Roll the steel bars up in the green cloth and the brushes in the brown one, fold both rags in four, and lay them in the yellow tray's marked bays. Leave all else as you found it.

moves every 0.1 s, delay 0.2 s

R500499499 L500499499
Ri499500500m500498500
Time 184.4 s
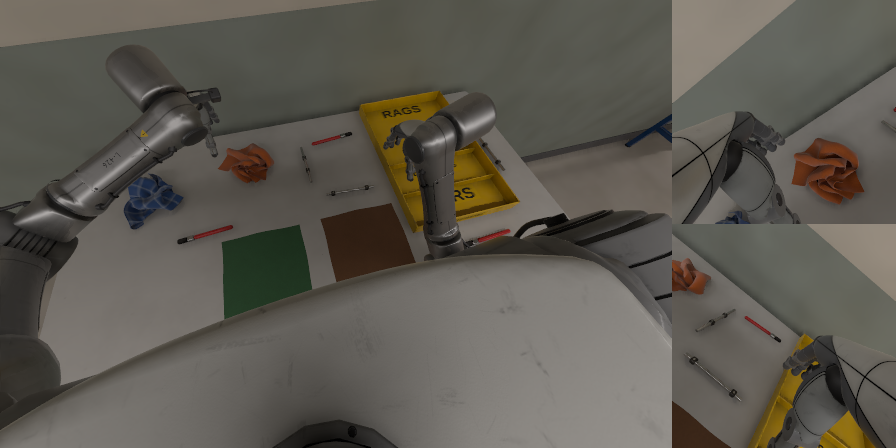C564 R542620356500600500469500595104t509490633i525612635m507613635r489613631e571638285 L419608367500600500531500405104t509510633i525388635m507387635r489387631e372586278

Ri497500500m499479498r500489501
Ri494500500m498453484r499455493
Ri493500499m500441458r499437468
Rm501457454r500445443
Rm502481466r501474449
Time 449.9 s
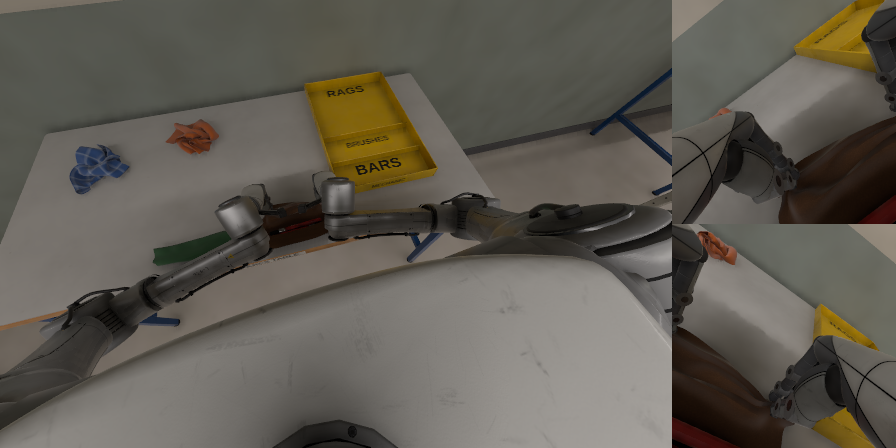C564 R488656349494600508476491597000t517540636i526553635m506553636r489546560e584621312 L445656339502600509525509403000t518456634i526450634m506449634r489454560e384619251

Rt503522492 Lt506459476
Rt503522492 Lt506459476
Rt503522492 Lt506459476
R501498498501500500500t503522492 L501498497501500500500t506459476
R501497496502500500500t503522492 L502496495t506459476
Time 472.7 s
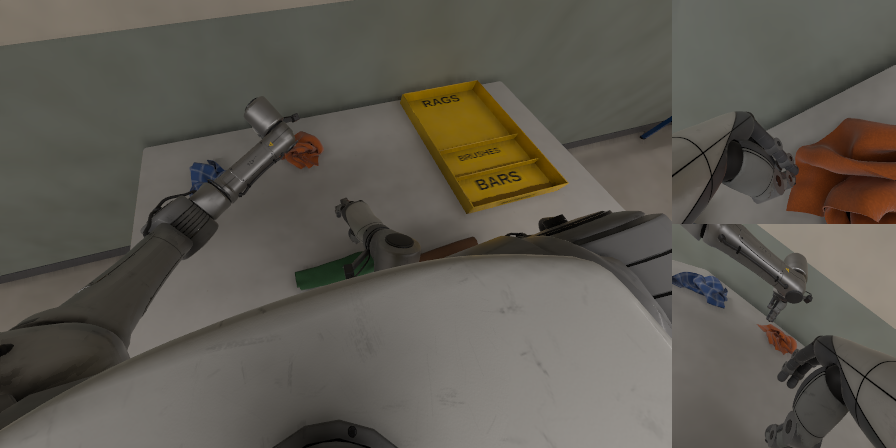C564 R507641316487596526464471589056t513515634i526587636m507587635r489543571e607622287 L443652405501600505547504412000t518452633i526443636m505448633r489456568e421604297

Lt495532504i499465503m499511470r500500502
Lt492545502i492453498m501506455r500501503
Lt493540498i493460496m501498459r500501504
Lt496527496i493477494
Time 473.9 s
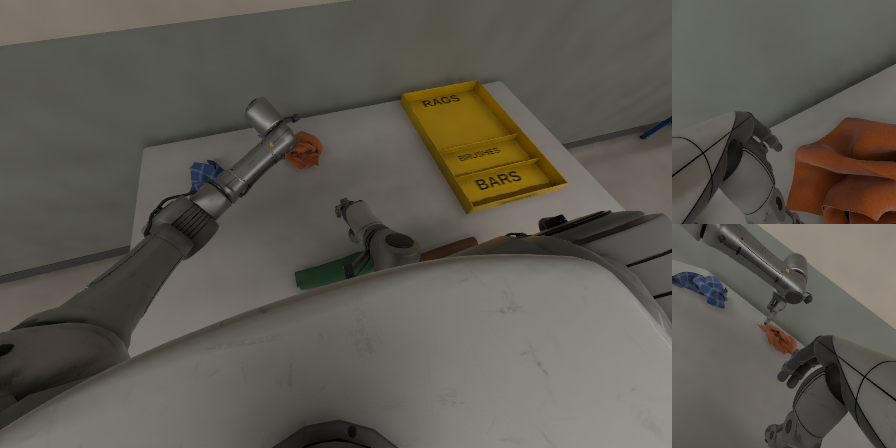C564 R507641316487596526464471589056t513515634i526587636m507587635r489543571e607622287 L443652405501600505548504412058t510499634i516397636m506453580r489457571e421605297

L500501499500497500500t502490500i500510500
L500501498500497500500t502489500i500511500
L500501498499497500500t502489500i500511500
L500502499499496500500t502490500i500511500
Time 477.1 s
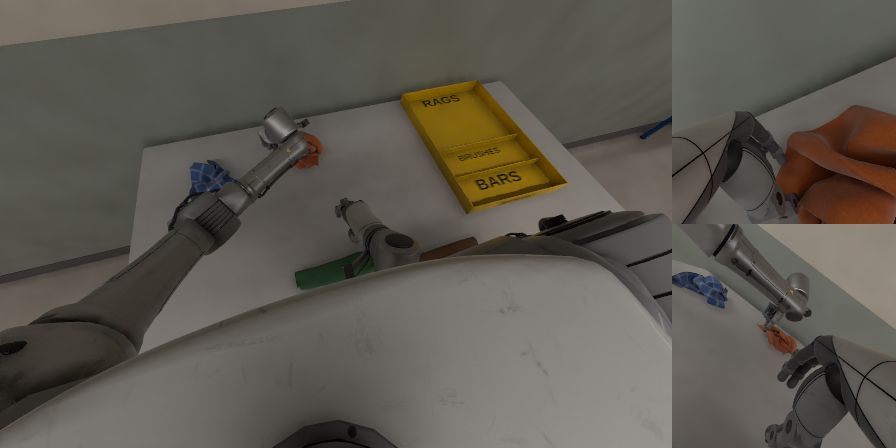C564 R507641316487596526464471589056t513515634i526587636m507587635r489543571e607623287 L444662405498600503564504423023t514477634i517422636m507453581r489457572e433604299

L499504499
hold
hold
hold
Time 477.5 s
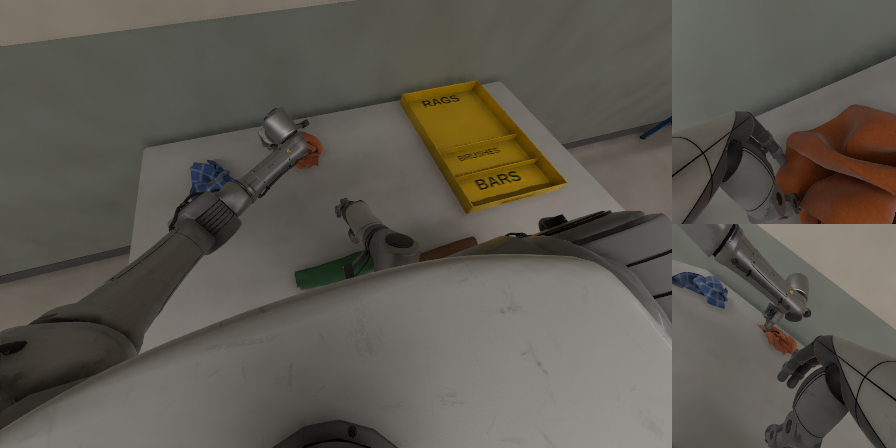C564 R507641317487596526464471589056t513515634i526587636m507587635r489543571e607622287 L444662405498600502564503423024t514477634i517422636m507453581r489457572e433604300

Lt500497501i499504500
Lt501496501i500505500
Li500506500
Lt501494500i500506500
Lt501493500i500506500
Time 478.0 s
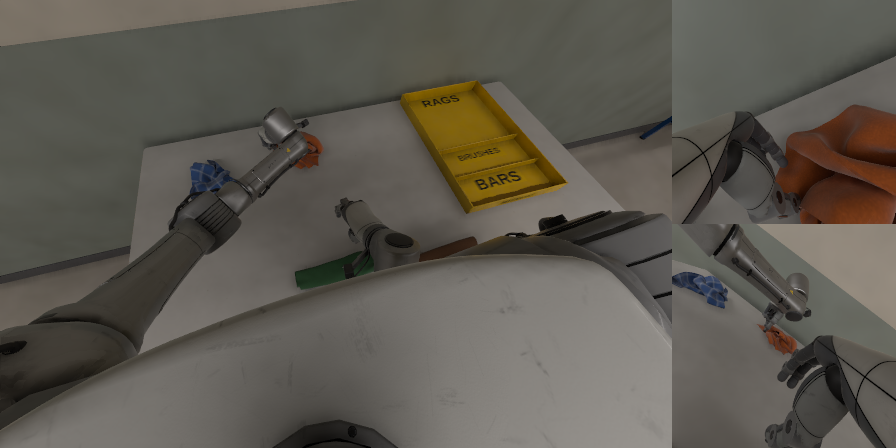C564 R507641317487596526464471589056t513515634i526587636m507587635r489543571e607622288 L444662405498600502564503423020t514476635i517426636m507453581r489457572e433604300

Li500506500
Lt501493500i500506500
Lt501492500i500506500
Li501506500
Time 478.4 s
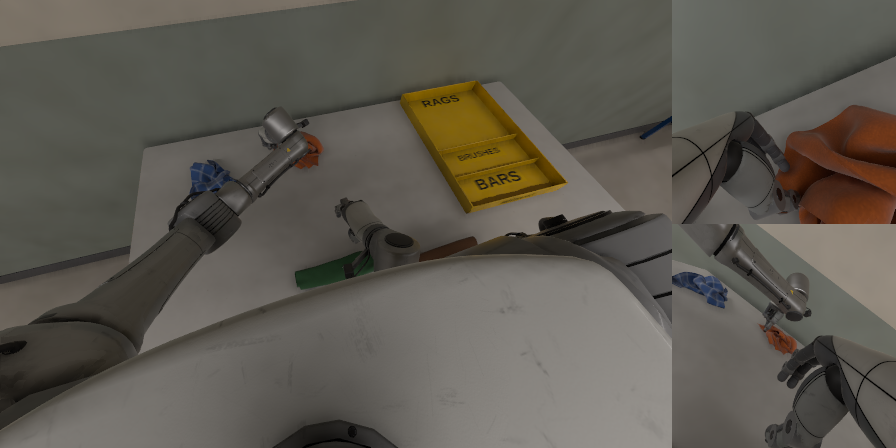C564 R507641317487596526464471589056t513515634i526587636m507587635r489543571e607622288 L444662405498600502564503423014t515473635i517433636m507453581r489457572e433604300

Lt501497499i501507500
Li501507500
Li501507499
L499504498i501507498
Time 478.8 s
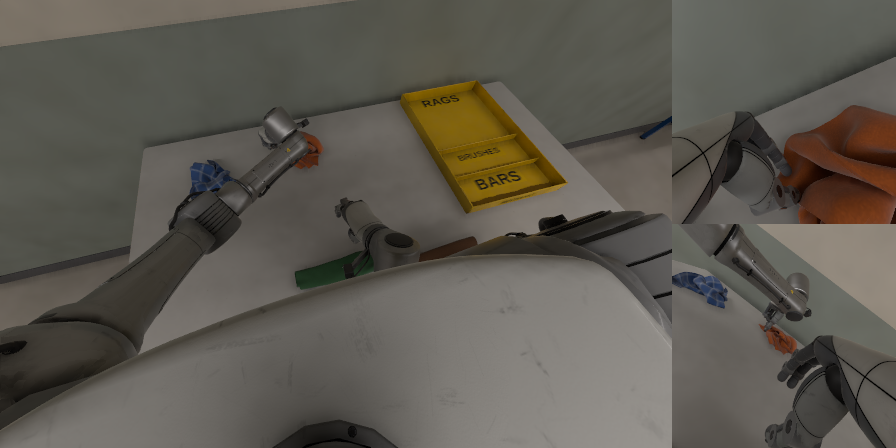C564 R507641317487596526464471589056t513515634i526587636m507587635r489543571e607623287 L444662405498600502564503423008t515471635i517440636m507453581r489457572e433604300

Lt501495499
Lt501489498i501508497m500500498r500500498
Lt501483496i502513495m500500496r500500497
Lt501483495i502514494r500500497
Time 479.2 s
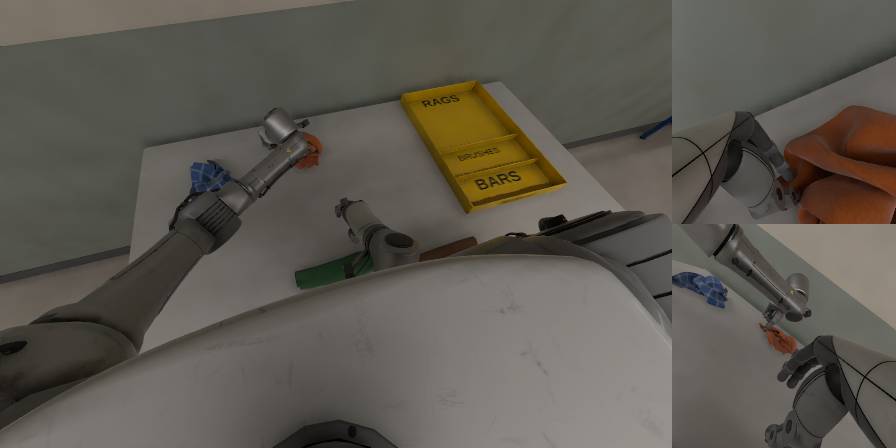C564 R507641317487596526464471589056t513515634i526587636m507587635r489543571e607623287 L445662405498600502564503423001t516468634i519448634m507453580r489457571e433604300

Lt501488496m500500497r500500497
Lt501488496m500500497r500500497
Lt500489496i496508496m500500497r500500497
Lt500489497i495507497m500500497r500500497
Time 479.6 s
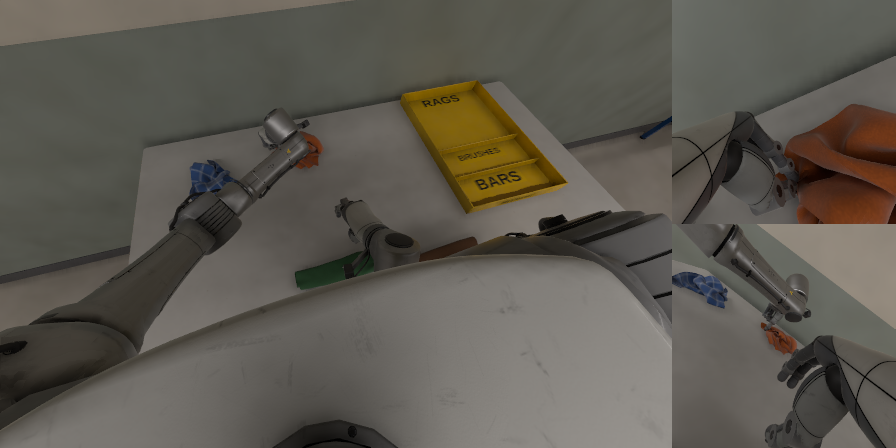C564 R507641317487596526464471589056t513515634i526587636m507587635r489543571e607622287 L445662405498600503564503423000t517461632i526454633m507453576r489457567e433604300

Lt500489497m500500497r500499497
Lt501487497i497511495m500500497r500499497
Lt501486496i502515493m500500497r500499497
Lt501485496m500500497
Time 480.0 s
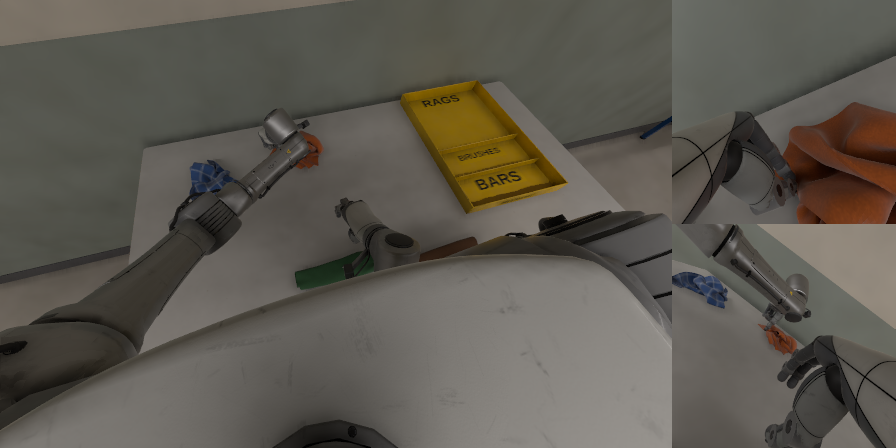C564 R507641317487596526464471589056t513515634i526587636m507587635r489543571e607623287 L445662405498600503564503423000t517461633i519451634m507453572r489456564e433604300

Rt500502500i500499500m500499500 Lt501485495r500499498
R498499504t501505500i500495500m500495500 L499499498t500490497i501507497m500500501r500500501
R495497511499501500500t501505500 L499493498t499504500i498485503m500500506r500501505
R492495521498503500500t500501500i500499500m500499500 L499484498500501500500t497515501i497473503m500500510r500500508
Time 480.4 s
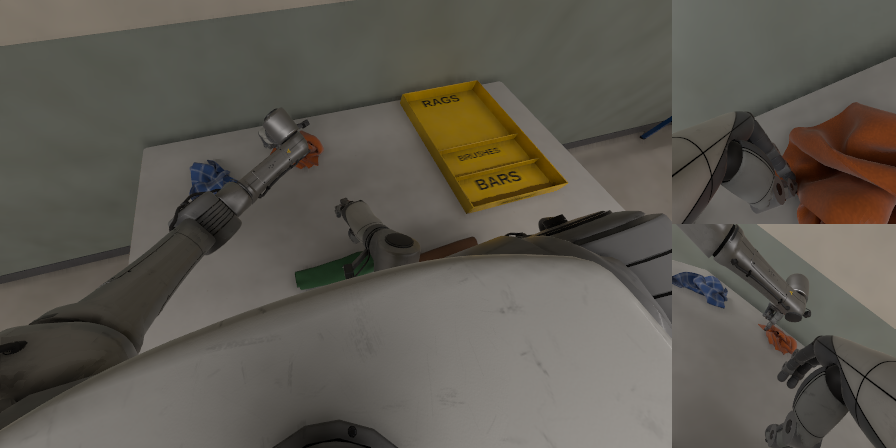C564 R507641317487596526464471589053t513517634i525586636m507585635r489543571e607622288 L444662405498600503564503423000t517462633i520451633m507453569r489455561e433604300

R489494529497504500500t500505499i500498499m500498499e484499525 L499475497t497518501i497471501m500500509r500500507e488496502
R488494533497503500500t500499500i500498500m500499500e484497529 L497472494501503500500i498479500m500500502r500501505
R488495534497503499500t500501500i500499500e484496528 L495473491501505500500t499506500m500500502r500501503
R489496531498503499500t500506500i500496500m500496500r500500499e485496524 L491476486501509500500
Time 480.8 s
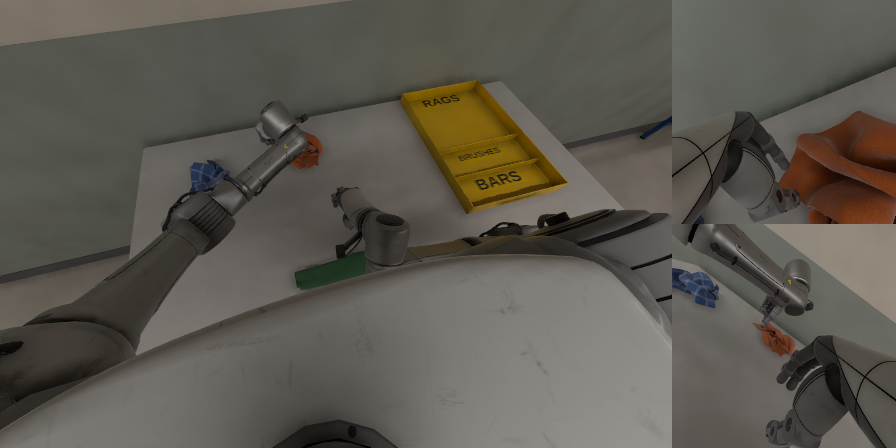C564 R503639329488597522468475591045t514521633i525582635m507582635r489543571e601622296 L444653404498600504562504422023t514477634i517423636m507453579r489456570e428604299

R491498528498503499500t500499500i500499500m500499500r500500501e487495520 L489477482502512500500
R492499525498503499500t500499500e489495518 L487480478503514500500
R492500525498503499500t500497500r500500501e489495517 L486480477503515500500
R492500525498503500500e489495516 L486481477502516500500
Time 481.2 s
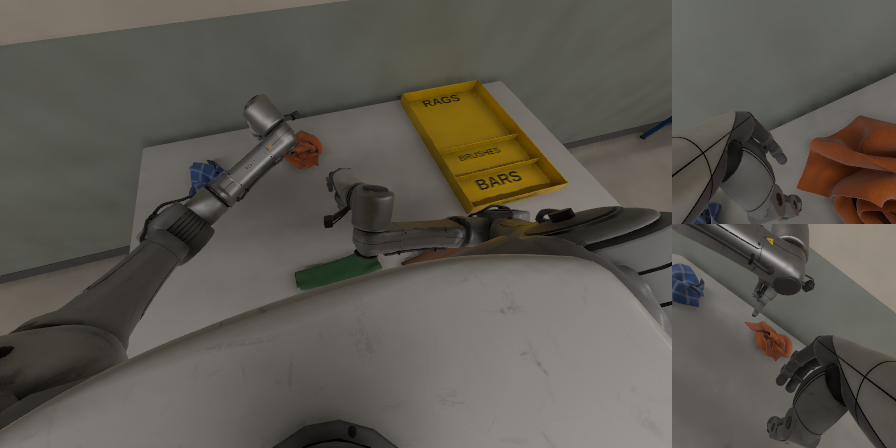C564 R499639341491598518471480594042t514521634i525580635m507580635r489543572e596620305 L440644397498600507549507413027t514479634i516419636m507453580r489456571e414608292

R492500525497502500500 L486481477502516500500
R492500525497502499500 L486482477503516500500
R492500526498503499500 L487483476503515500500
R492500525499503499500 L488486474502515500500
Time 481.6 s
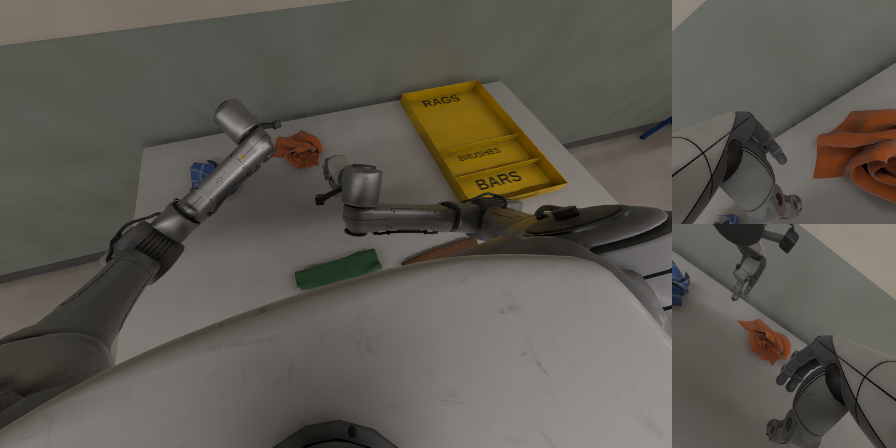C564 R496639352492599514474484595044t514521634i525580635m507580635r489543572e591618311 L435637388499599512529512405027t514479634i516419636m507453580r489456571e399609282

R492501525499503500500 L490488472502516500500
R492502526498504500500e487495514 L492493468501516499500
R493503526498504500500e486494515 L493496466501516499500
R493503526499504500500e485495513 L494498465501516499500
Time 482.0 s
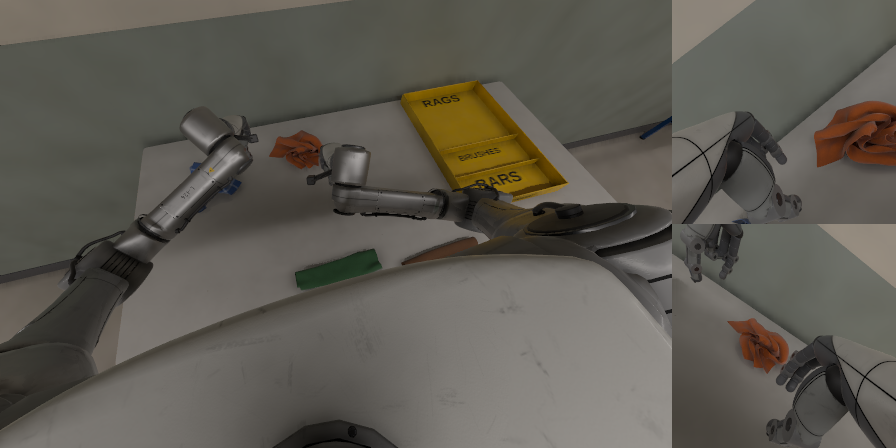C564 R493640363494599511479488597044t514521634i525580635m507580635r489543572e586617317 L431632377502599515507515401027t514479634i516419636m507453580r489456571e387609271

R493503526499504500500e484497511 L494499465501516499500
R493503525499504500500e484496511 L495500466500515499500
R494503523499504499500e485496510 L495500468500514499500
R495502518500504500500e487496508 L496500474500512500500
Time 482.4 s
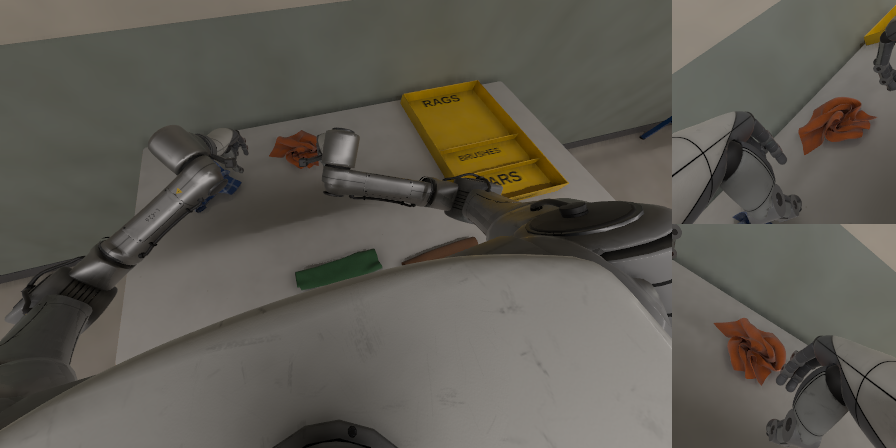C564 R490642375495599509485491598044t514521634i525580635m507580635r489543572e580615322 L429632363506599516485517403027t514479634i516419636m507453580r489456571e375607258

R496501512500503500500e491498506 L498500481500509500500
R499500506 L500499490500505499500
L500499496
hold
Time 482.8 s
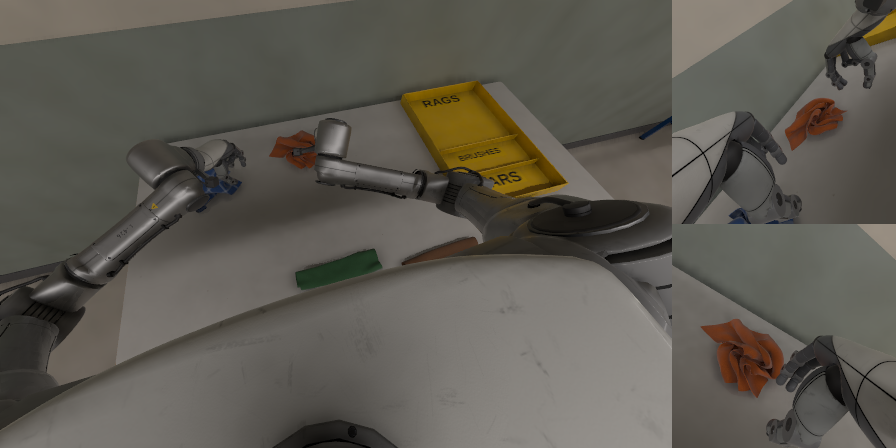C564 R488643381496600508489491599044t514521634i525580635m507580635r489543572e576614324 L428632355508598516473518405027t514479634i516419636m507453580r489456571e369604251

hold
hold
hold
L501499500
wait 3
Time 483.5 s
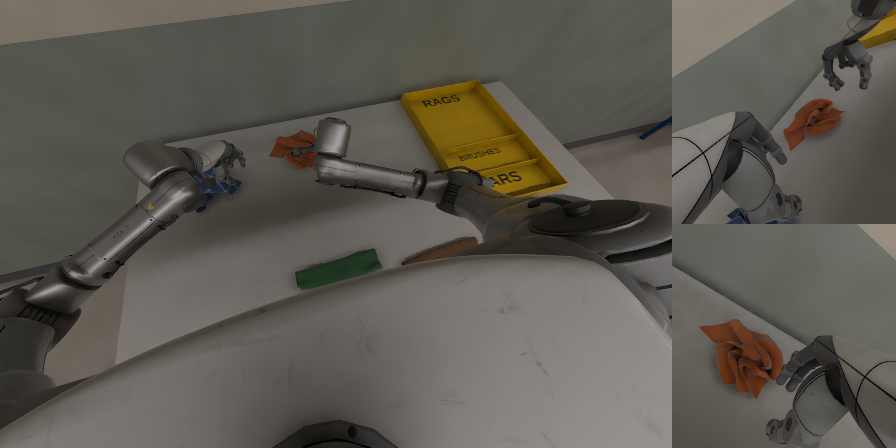C564 R488643381496600509489491599044t514521634i525580635m507580635r489543572e576614324 L428632355509598516472517405027t514479634i516419636m507453580r489456571e369604251

R497503501503502500500
R493507502506504500500
R489511503510506501500
R486514504513507501500
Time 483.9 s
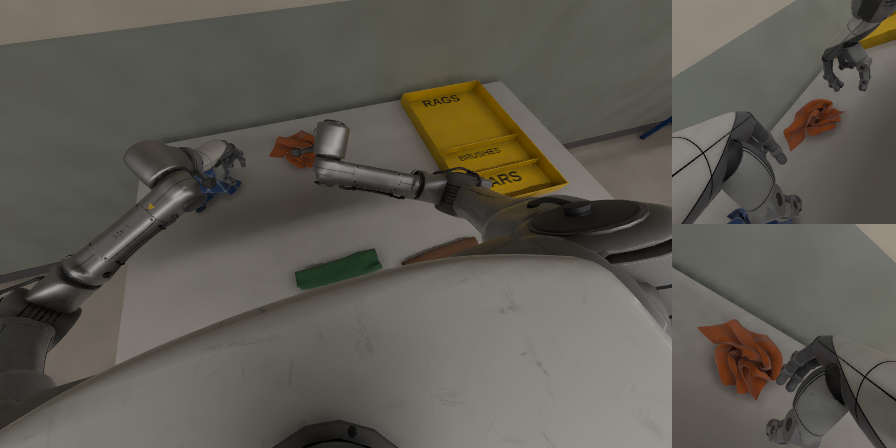C564 R487644381496599512491487599044t514521634i525580635m507580635r489543572e574615323 L428632355508598516472517405027t514479634i516419636m507453580r489456571e369604251

R485516505514508500500
R485516505514508500500
R487515505513507500500
R491515506510505500500
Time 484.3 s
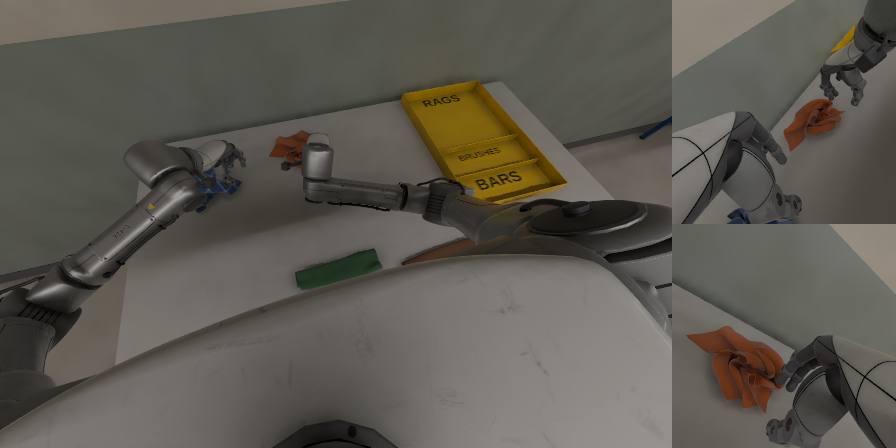C564 R481651385498595531502469595044t514521634i525580635m507581635r489543572e566621320 L428632355508598516472517405027t514479634i516419636m507453580r489456571e369604251

R495514507507504500500
R497513508506504500500
R499510509504503500500
R499506509503501501500e494497504
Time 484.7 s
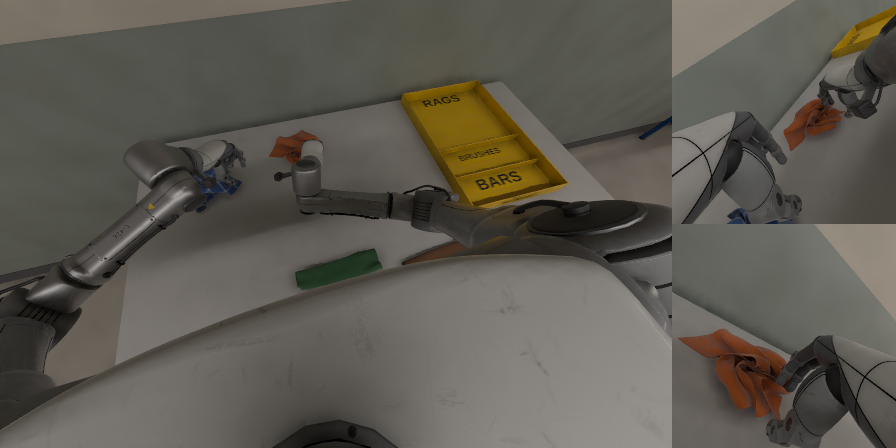C564 R478657388501591542508458590044t514521634i525580635m507580635r489543572e560623317 L428632355508598516472517405027t514479634i516419636m507453580r489456571e369604251

R500502509
R501500510500500500500
R502499509
R502499509
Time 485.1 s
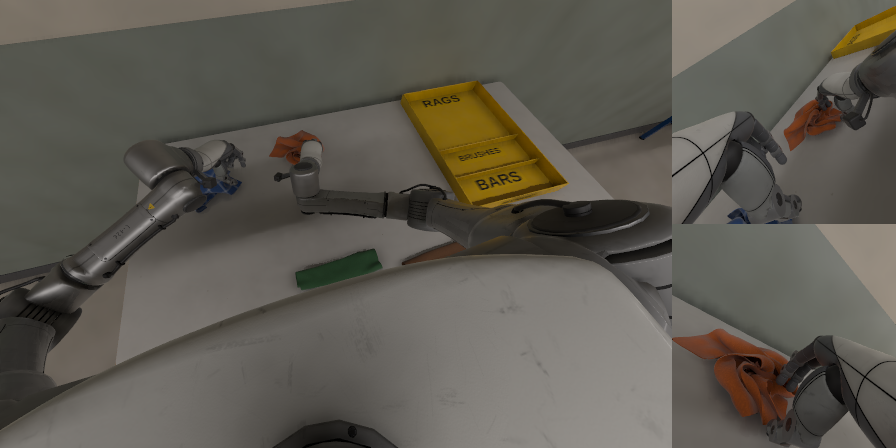C564 R478659393501590544510456589044t514521634i525580635m507580635r489543572e558622319 L428632355509598516472517405027t514479634i516419636m507453580r489456571e369604251

R503499508
R503498508
R503498507
R503499505
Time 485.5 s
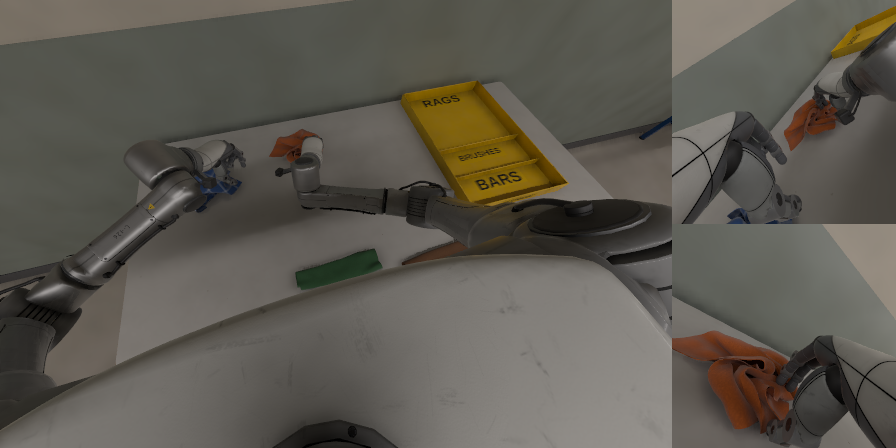C564 R478659396501590544510456590044t514521634i525580635m507580635r489543572e558621320 L428632355509598516472517405027t514479634i516419636m507453580r489456571e369604251

hold
hold
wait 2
R501498499503498500500t500503500i500496500m500497500
R501496499506495500500t501504500i500495500m500495500
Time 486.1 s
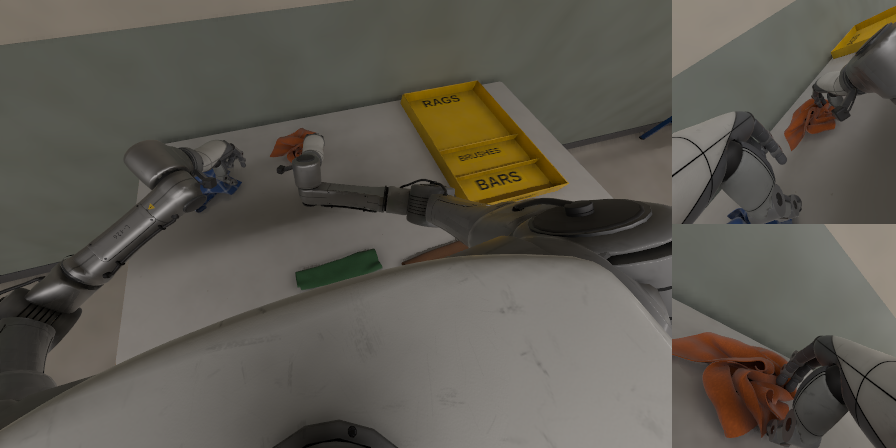C564 R479659398501590544510456589044t514521634i525580635m507580635r489543572e558621321 L428632355509598516472517405027t514479634i516419636m507453580r489456571e369604251

R502496499508494500500i500495500
R503496499508493500500t501504500i500495500m500495500
R503497498507493500500i500495500m500495500
R502498497506494500500t500503501i500495500m500495500e511496503
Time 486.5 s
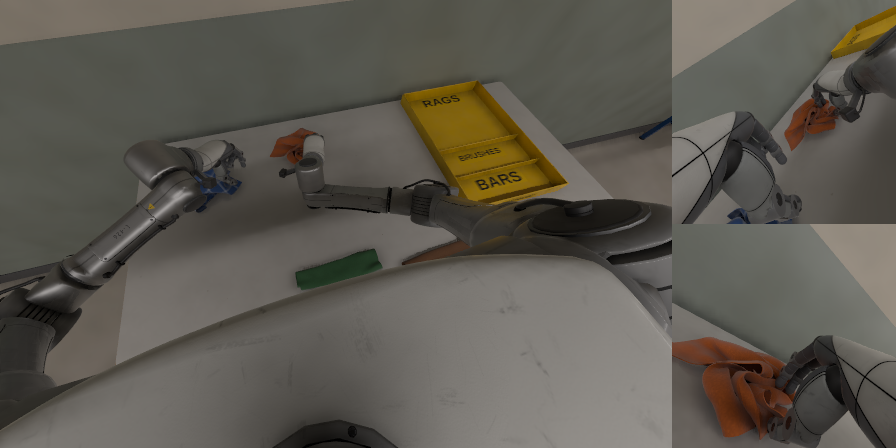C564 R479658398499586551504449586035t514524634i525575635m507576635r489543572e563621320 L428632355509598516472517405027t514479634i516419636m507453580r489456571e369604251

R502499497504496500500t500503501i500495500m500495500
R501500497t501503500i500495500m500495500
R501501497t501506500i500495500m500495500
R501501497t501506500i500494500m500495500
